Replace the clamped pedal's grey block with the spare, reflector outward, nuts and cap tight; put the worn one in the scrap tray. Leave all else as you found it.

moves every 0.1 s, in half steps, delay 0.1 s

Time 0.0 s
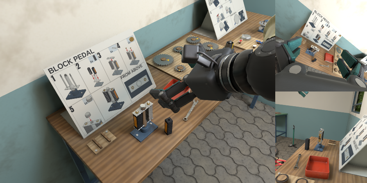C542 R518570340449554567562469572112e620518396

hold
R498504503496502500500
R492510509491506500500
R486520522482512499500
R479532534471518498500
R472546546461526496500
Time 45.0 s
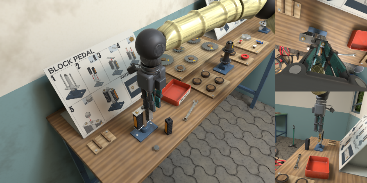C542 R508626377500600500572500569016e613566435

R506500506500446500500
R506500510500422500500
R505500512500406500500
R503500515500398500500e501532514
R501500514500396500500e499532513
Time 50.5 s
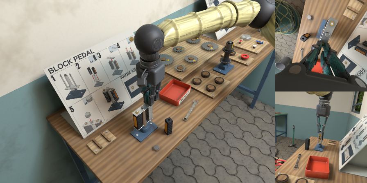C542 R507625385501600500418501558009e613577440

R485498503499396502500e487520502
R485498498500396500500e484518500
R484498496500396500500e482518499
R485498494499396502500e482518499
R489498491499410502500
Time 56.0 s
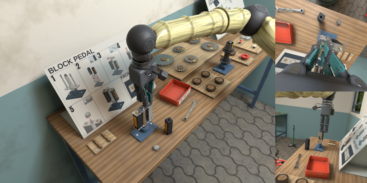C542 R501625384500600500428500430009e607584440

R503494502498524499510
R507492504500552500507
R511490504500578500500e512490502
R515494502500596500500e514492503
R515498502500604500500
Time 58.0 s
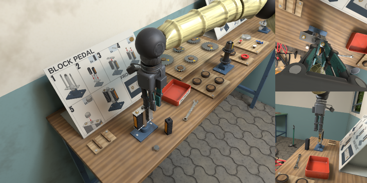C542 R508625378500600500570500572017e613565435

hold
R499500497500500500500
hold
R501498498
R500498500500496500490
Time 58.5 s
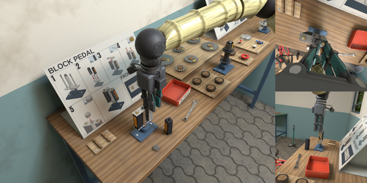C542 R508625377500600500572500570017e613565434

R503500504500478500500
R504500505500452500500
R507500508500426500500
R507500513500406500500e505532516
R504500514500398500496e502534517
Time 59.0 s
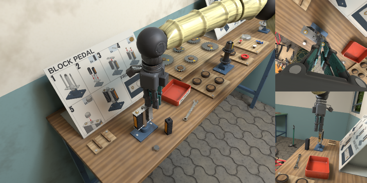C542 R509625379500600500545500589010e614567436

R501500514500398500500e499530513
R497500514500400500500e499526511
R495500513500400500500e496522507
R491500511500400500500e493522505
R490500510500398500500e486524504
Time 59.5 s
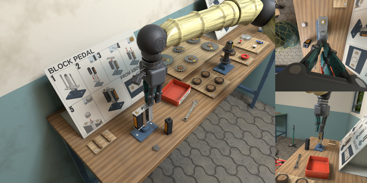C542 R508625383500600500447500585009e615575440

R486498508500398500500
R485498506500398500500
R485498503500398500500
R484498500499396502500
R484498496499394502500e481524501
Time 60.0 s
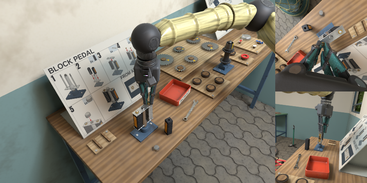C542 R505625385501600500400501506009e611580440

R485498494499396502500
R488498493500410500500
R491498492500430500500
R494498494499458502500
hold
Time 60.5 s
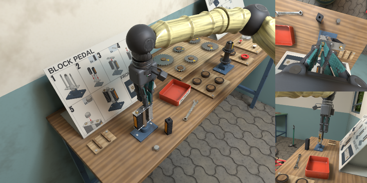C542 R501625384500600501426501433009e607584440

R501498498500498500500
hold
R501498498500502500510
R503496499500520500507
R505492503500544500500
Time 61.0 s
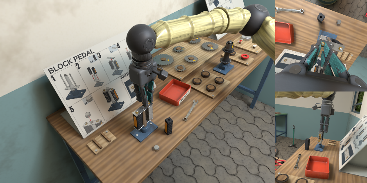C542 R501625384500600500427500432018e607584440

R509492505500572500500
R514496503500594500500e517488503
R517498503500604500500e517488503
R516498500500604500500e515488502
R515498497500604500500
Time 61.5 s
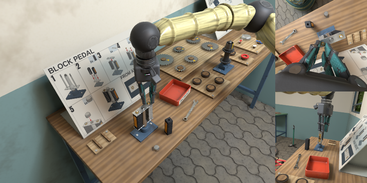C542 R504624385500600500400500502017e610581440

R516500493500604500500
R515500490500600500500
R511498488501600498500
R510498487501600498500e506480494
R506498485502600501500e504482493
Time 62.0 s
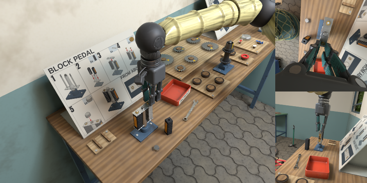C542 R508624383500600500443500582017e614575440

R504500484502600501500
R503498483500602500500
R498500483500604500500
R495500484500602500500
R494504485500590500500e494480490
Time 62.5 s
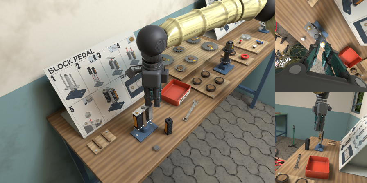C542 R509624379500600500533500594017e615569437

R494506490502574501500e495488493
R496506495500546500500
R499502497500518500500
hold
hold
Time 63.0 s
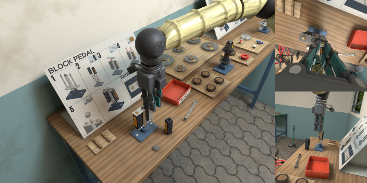C542 R508625377500600500572500570017e613565435

R501500503500474500490
R502500505500448500500
R504500509500422500500
R505500512500404500500
R503500515498396499500e505532516
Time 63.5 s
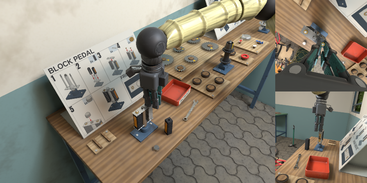C542 R509625379500600500536500593010e614567436

R500500516498398499496e500534516
R497500514500400500500e498528512
R493500512500400500500e497524510
R491498511500400500500e494522506
R488498509500400500500e493522505
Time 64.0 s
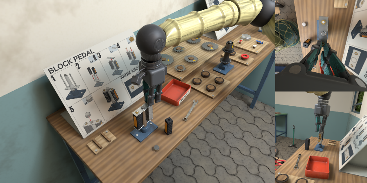C542 R508625383501600500445500584009e614575439

R486498508499398502500
R485498506499398502500
R485498503499396502500
R484498500499396502500
R483498497500396500500e479522500
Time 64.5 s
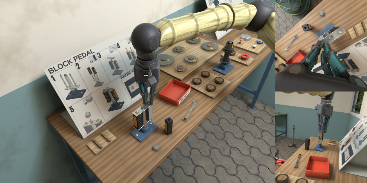C542 R505625385500600500400500504009e611580440

R485498494500398500500
R488498493499412502500
R491498492499432502500
R496498495499460502500
hold
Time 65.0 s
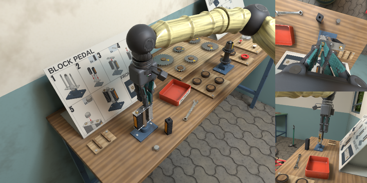C542 R501625384500600500427500432009e607584440

hold
R503494502500526500510
R507490504500552500507
R511490504500578500500
R514494503501596498500e513488501
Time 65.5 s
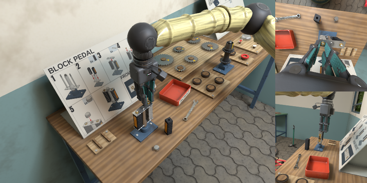C542 R502624385500600500413500451017e608583440

R515498502501604498500
R516500500500604500500
R516498495502604501500
R514498492500602500500
R511500488500600500500e510484499
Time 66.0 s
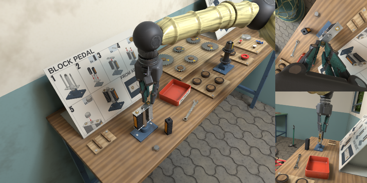C542 R506623385500600500406500534017e612578440

R510500490500600500500e508486498
R509500489500600500500e507480495
R507498483500600500500e504480493
R504500481500602500500
R500500484502602501500
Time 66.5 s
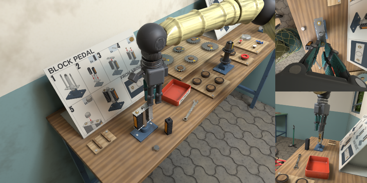C542 R509624381500600500480500598017e614573439

R499500486502602501500
R497500485500600500500
R494504485500588500500
R494506490500570500500e491486491
R496504495500540500500
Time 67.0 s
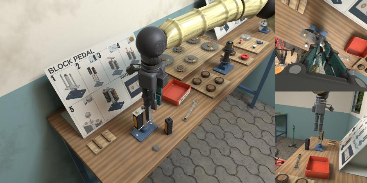C542 R508625378500600500563500578017e614565435

R499500497500514500500
hold
hold
R501500503500474500490
R503500506500448500500
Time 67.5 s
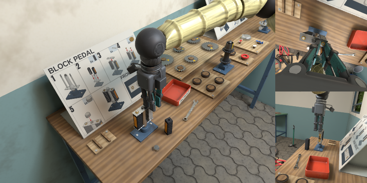C542 R508625377500600500570500571016e613565435

R506500510500422500500
R505500512500406500500e505532516
R503500515500398500500
R498500515498398499496
R497500514500400500500
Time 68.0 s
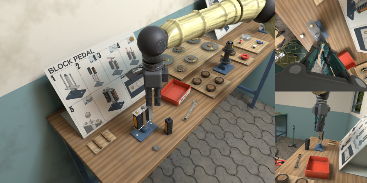C542 R509625381500600500498500600009e615571438

R493500512500400500500
R491500511500400500500e493526508
R488500509500400500500e489530508
R486500508500400500500
R485500506500398500500
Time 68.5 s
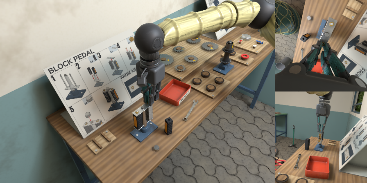C542 R507625385501600500419501558009e613577440

R485500503499396502500
R484500500499396502500
R483500497499396502500e482520499
R483500493500396500500e479524500
R484498491500396500500
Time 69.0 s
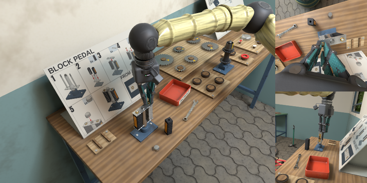C542 R503625385501600500406501466009e609582440

R488496489499396502500
R491494488499408502500
R492494489499426502500
R495496493500452500500
R497498496500478500500
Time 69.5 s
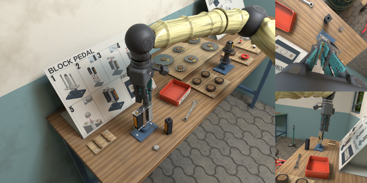C542 R500624383500600500460500408009e605585439

hold
hold
R500484500500502500500
R497468496500506500500
R486456481500522500500
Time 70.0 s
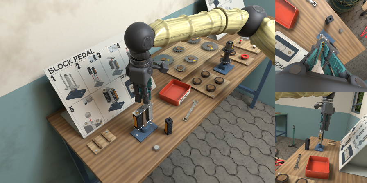C542 R500622383500600500464500407009e605585439

R470458460501542498500e461470471
R454470442501558498500e444470462
R446486433502568501500e439472457
R446504433502576501500
R453520437501580503500
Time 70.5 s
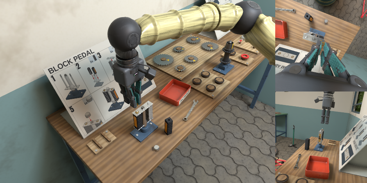C542 R491614372501600500430501429009e594577431

R460542448501580503500
R470560460499580502500
R477572471499582502500
R484578480499580502500
R489582487499580502500
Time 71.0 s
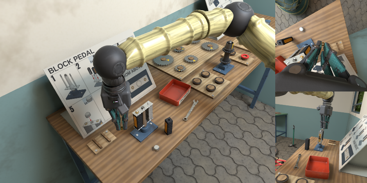C542 R481628358501600500400501503009e583575423

R494584490500578500500e487522499
R497586494502572501500e487526502
R497584494502564501500e490522501
R497570496499548502500
R501556498499534502500
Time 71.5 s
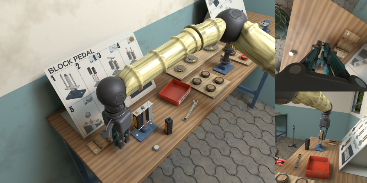C542 R479649356501600501420500560009e579580422

R503540499
R501526498500506500500
R500512500
hold
hold
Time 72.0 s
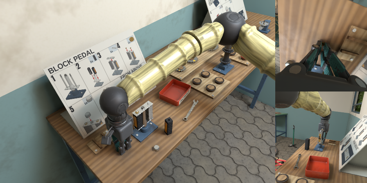C542 R479658356500600500431500572009e578583422

R500500500500500500500
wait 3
R500502500500500500510
R500502500500500500507
R500504500
R500506500501498498495
hold
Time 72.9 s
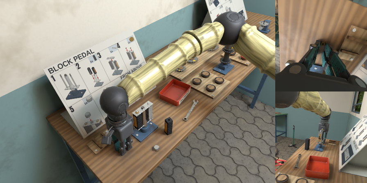C542 R479658356500600500431500572017e578583422

hold
R500498500500502500500
R500482500500504500500
R500458500500514500500
R500428500500536500500
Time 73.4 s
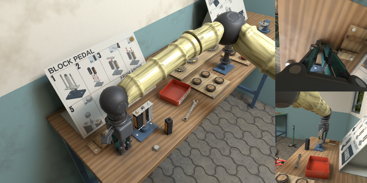C542 R479657356500600500431500573014e578582422

R502412501500558500503
R503406504501574498500
R505406507501582498500
R508408511500584500500
R513412518502584501500
